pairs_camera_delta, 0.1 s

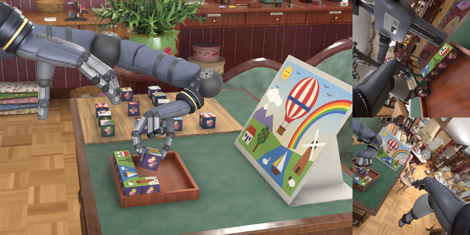R -163 -23 816, 19 90 39, 95 -26 15, 96, tips 15 -12 123, 21 106 124, 4 106 125, -13 107 122, -28 104 102. L -59 80 1162, -19 97 -17, 91 24 33, 36, tips 16 -19 124, 24 -70 125, 6 -70 125, -10 -43 56, -22 -42 51. Camera 578, 2 -94 -35

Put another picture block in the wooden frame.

R: position x=+0 y=+0 z=+0 | L: position x=+1 y=+5 z=+2 rotation rx=+0.0 ry=-1.5 rz=+2.6 grip=-15 thumb thumb_x=+0 thumb_y=-10 thumb_z=-2 index index_x=-1 index_y=+5 index_z=-1 middle middle_x=+0 middle_y=+5 middle_z=-2 ring ring_x=+0 ring_y=+0 ring_z=+0 little little_x=+0 little_y=+0 little_z=+0
